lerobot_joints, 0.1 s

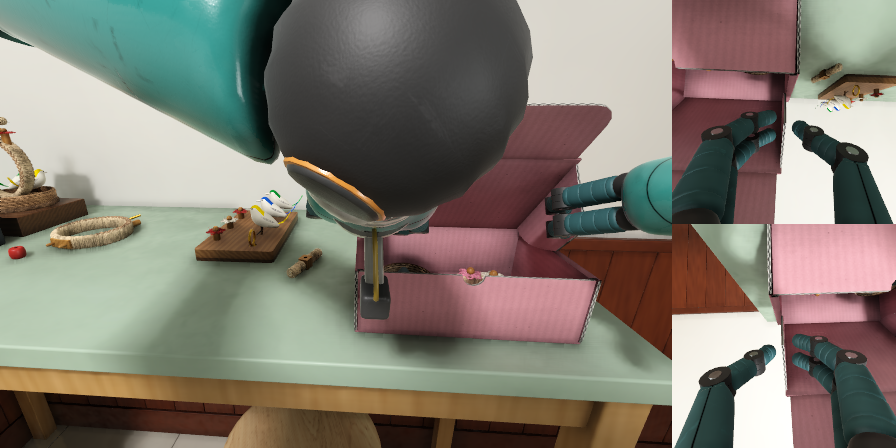R joints 72 75 -77 141 2 -79 9, 509 -212 129, 90 1 -44, -2 100 -1, 17, tips 0 -18 145, 12 17 147, -12 16 146. L joints 103 32 -96 121 19 -101 27, 510 0 127, 90 0 -44, 1 100 1, 17, tips 0 18 145, 12 -16 146, -12 -16 147. Torso joints 442. Base. Head 5 19. Camera 198 8 224, 94 8 -33, 8 -100 0
{"right_j1.pos": 72.4, "right_j2.pos": 74.8, "right_j3.pos": -76.6, "right_j4.pos": 140.5, "right_j5.pos": 1.8, "right_j6.pos": -79.2, "right_j7.pos": 8.5, "right_grip.pos": 14, "right_thumb_x.pos": 0.0, "right_thumb_y.pos": -17.6, "right_thumb_z.pos": 145.0, "right_index_x.pos": 11.5, "right_index_y.pos": 17.0, "right_index_z.pos": 146.5, "right_middle_x.pos": -11.5, "right_middle_y.pos": 16.4, "right_middle_z.pos": 146.2, "left_j1.pos": 102.8, "left_j2.pos": 32.0, "left_j3.pos": -96.1, "left_j4.pos": 121.2, "left_j5.pos": 19.1, "left_j6.pos": -101.0, "left_j7.pos": 27.2, "left_grip.pos": 13, "left_thumb_x.pos": 0.0, "left_thumb_y.pos": 17.7, "left_thumb_z.pos": 145.4, "left_index_x.pos": 11.5, "left_index_y.pos": -16.4, "left_index_z.pos": 146.2, "left_middle_x.pos": -11.5, "left_middle_y.pos": -16.4, "left_middle_z.pos": 146.6, "t1.pos": 442.4, "forward.pos": 0.0, "left.pos": 0.0, "turn_left.pos": 0.0, "pan.pos": 4.6, "tilt.pos": 19.0}

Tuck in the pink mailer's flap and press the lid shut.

{"right_j1.pos": 70.8, "right_j2.pos": 83.7, "right_j3.pos": -74.5, "right_j4.pos": 143.9, "right_j5.pos": 3.7, "right_j6.pos": -67.5, "right_j7.pos": 12.0, "right_grip.pos": 31, "right_thumb_x.pos": 0.0, "right_thumb_y.pos": -31.6, "right_thumb_z.pos": 145.0, "right_index_x.pos": 11.5, "right_index_y.pos": 31.1, "right_index_z.pos": 146.5, "right_middle_x.pos": -11.5, "right_middle_y.pos": 31.4, "right_middle_z.pos": 146.2, "left_j1.pos": 105.8, "left_j2.pos": 30.8, "left_j3.pos": -96.6, "left_j4.pos": 124.2, "left_j5.pos": 21.8, "left_j6.pos": -103.7, "left_j7.pos": 25.6, "left_grip.pos": 14, "left_thumb_x.pos": 0.0, "left_thumb_y.pos": 17.7, "left_thumb_z.pos": 145.4, "left_index_x.pos": 11.5, "left_index_y.pos": -16.5, "left_index_z.pos": 146.2, "left_middle_x.pos": -11.5, "left_middle_y.pos": -16.2, "left_middle_z.pos": 146.7, "t1.pos": 441.8, "forward.pos": -0.1, "left.pos": 0.1, "turn_left.pos": 0.0, "pan.pos": 4.6, "tilt.pos": 18.9}
